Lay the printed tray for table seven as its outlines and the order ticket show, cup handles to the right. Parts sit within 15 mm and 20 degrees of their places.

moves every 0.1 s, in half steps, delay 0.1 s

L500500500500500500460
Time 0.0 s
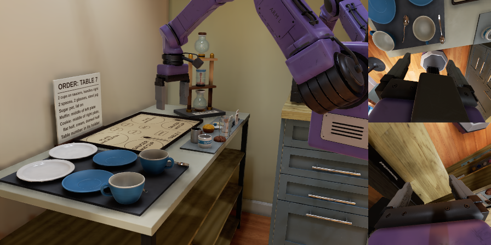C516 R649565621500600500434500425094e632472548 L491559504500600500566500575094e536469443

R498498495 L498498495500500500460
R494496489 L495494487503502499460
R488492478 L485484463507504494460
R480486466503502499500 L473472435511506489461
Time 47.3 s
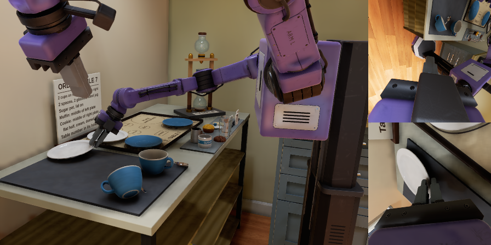C516 R414605547445582483578557525010e521548587 L457528389515585551534447577000e530480382

R483394495502500490500e478454486
R479398493502500490500
R477406493
R482422492502502494500
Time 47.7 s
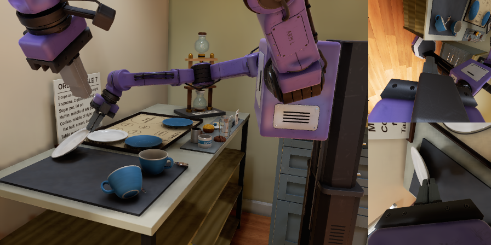C516 R411590546449584483580554525006e519543586 L457528389515585551534447577000e530480382

R491432501502504496500
R503434519501512498500
R515430543500520500500e512474533
R528446579501530503500e530486558
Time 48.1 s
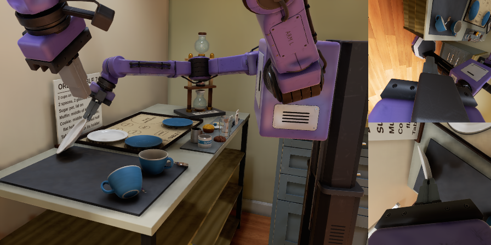C516 R410580547451586486583551523005e516536584 L457528389515585551534447577000e530480382

R540464608498538504500e548492578
R547484632498542504500e557498587
R552494641498544504500e563496587
R555500644499544502500e566498580
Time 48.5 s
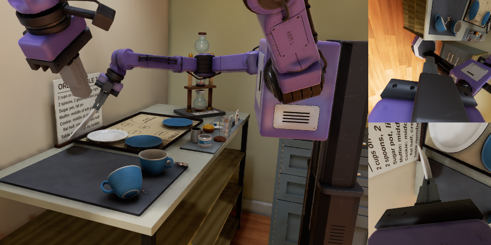C516 R417575566449586498586551503004e524534597 L457528389515585551534447577000e530480382

R555500644501546503500e566498571
R556502642501546503500e564496564
R556502642501546503500e565496557
R555502644501546503500e561494551
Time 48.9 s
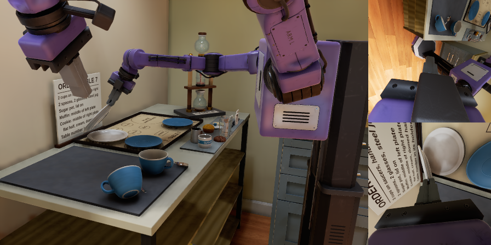C516 R426576589450586511584551482004e533533607 L457528389515585551534447577000e530480382

R557500645501544503500e561492547
R557500645501544503500e557494541
R556500642501544503500e553494535
R556500640501546503500e550496530
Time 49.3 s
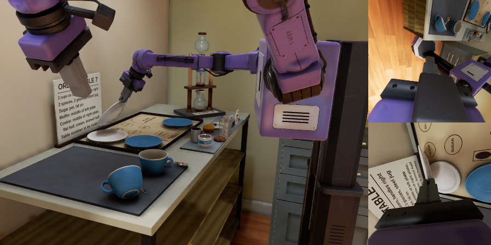C516 R434577612454586523577551462004e542532614 L457528389515585551534447577000e530480382

R556500640501546503500
R558500641501546503500
R558500641501544503500
R559500639503544503500e528496516
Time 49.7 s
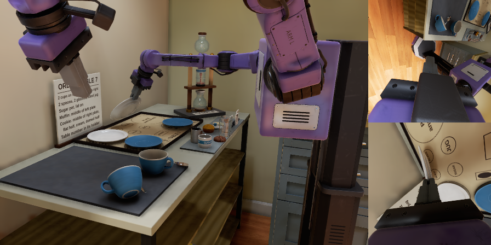C516 R443578635462586533565551443004e549531617 L457528389515585551534447577000e530479382

R558500637504544502500e526500511
R555500629504542502500
R551500621502540501500
R545502605502534501500
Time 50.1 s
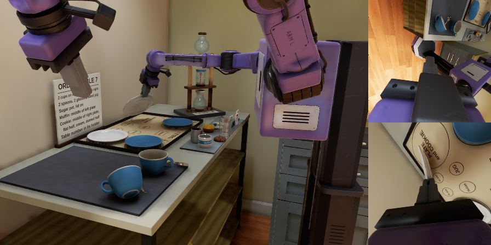C516 R452579656471586542550551430004e551531619 L457528389515585551534447577000e530480382

R537504587501526503500
R527508561503518503500
R517512537
hold
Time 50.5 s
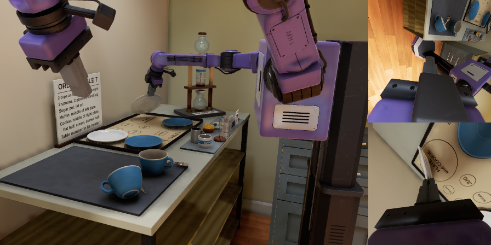C516 R457581668476586545540551424004e551531619 L457528389515585551534447578000e530480382

hold
R501496498
hold
R501494498504500502500
hold
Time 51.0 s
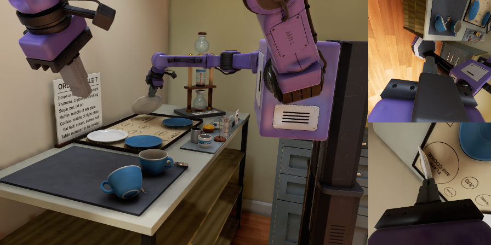C516 R458582669476586545540551424004e551531618 L457528389515585551534447577000e530480382

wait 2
R501494498
hold
R502492496
hold
R501492498504500502500
hold
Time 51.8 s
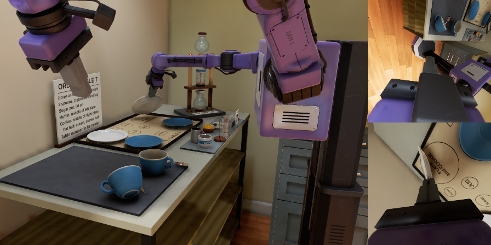C516 R458582669476586546540552424004e551531619 L457528389515585551534447578000e530480382

hold
R501494498
hold
R501500498
R501514498
R506530490506500502500
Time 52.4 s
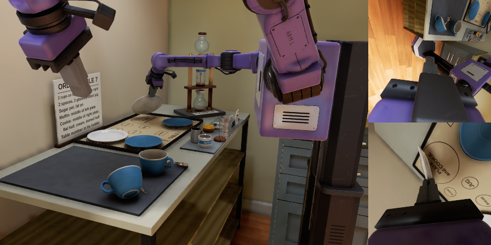C516 R458582669476585546540552424004e551531619 L457528389515585551534447577000e530480382

R513540475509500504500e527518509
R520552463512500507500
R524564458516500509500
R523582460516500509500
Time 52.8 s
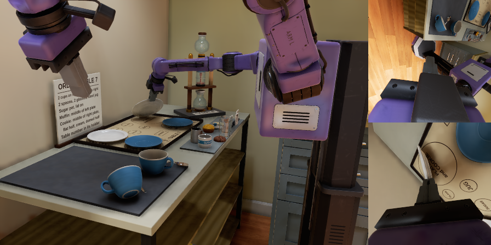C516 R459587666474583550538556427005e555533620 L457528389515585551534447577000e530480382

R518596468514500508500
R511600483514500508500
R505592493513500505500
R503578499509500504510
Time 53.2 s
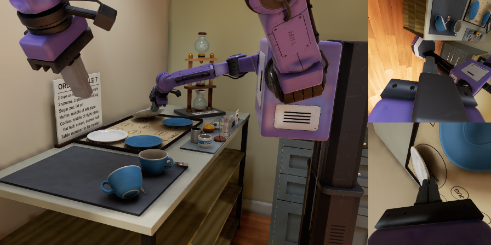C516 R462600661469575559534566433006e559536621 L457528388515584551534447577000e530480382

R501562503506500502504
R498540504504500502507
hold
R500504500
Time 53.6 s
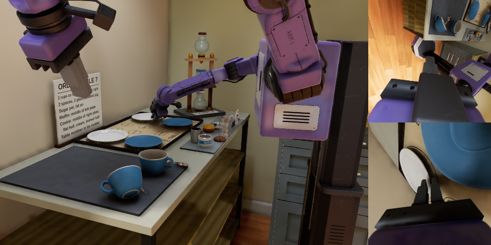C516 R462612661467571562533570437020e557540619 L457528389515585551534447577000e530480382

hold
hold
hold
hold
R500498500
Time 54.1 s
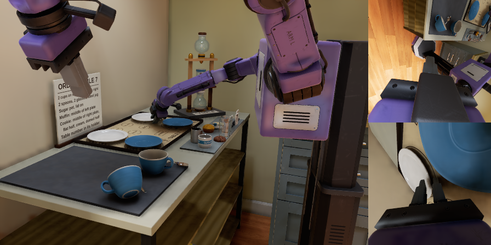C516 R462612661467571563533571438020e557540619 L457528389515585551534447577000e530480382

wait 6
R499502502
hold
hold
hold
hold
R508482486
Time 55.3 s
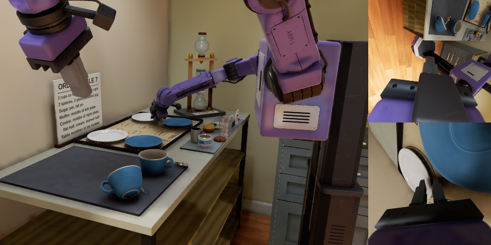C516 R462612661467571563533571438020e556540619 L457528389515585551534447577000e530480382

R514462471498498499500e530488512
R520434448495496496500
R520420426493492491500
R517430397490488487500
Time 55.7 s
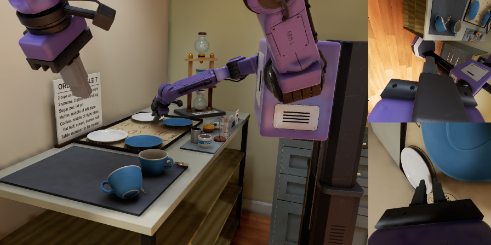C516 R464604655467572561535569437020e562537621 L457528389515585551534447577000e530480382

R513454369487484484506
R510478352485482483500
R509490343485482483500e486500496
R507494343485482483500e477508493
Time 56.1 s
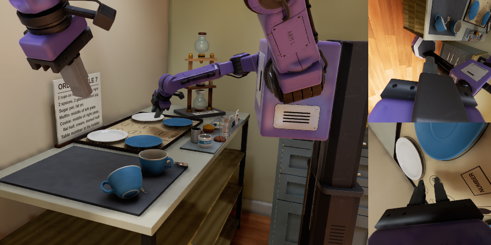C516 R466598633468579553546561436026e563534622 L457528389515585551534447577000e530480382

R508496341485482483500e470512490
R508496341485482483500
R509496339485480485500
R508494341486480486500
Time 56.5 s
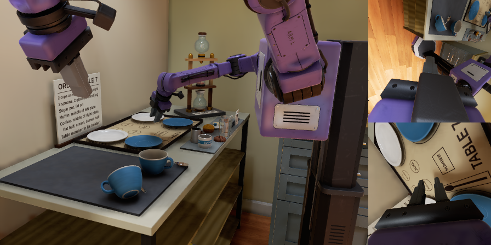C516 R467598611470584544556553437026e559535621 L457528389515585551534447577000e530480382

R509494339484480487500e448510478
R508494341484480487500e441516471
R510494342484480487500e440516468
R509494343486480488500e434516462
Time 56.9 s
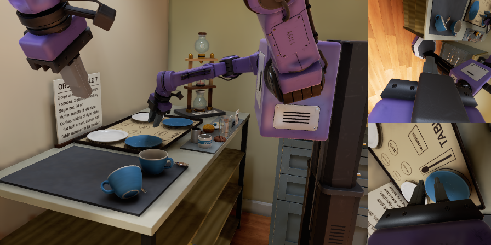C516 R468596583472590533568542440026e549538616 L457528389515585551534447577000e530480382

R510494342485480489500e432514456
R510494342485480489500e429510451
R510492342484478491500e429508447
R509492343484478491500e430508440
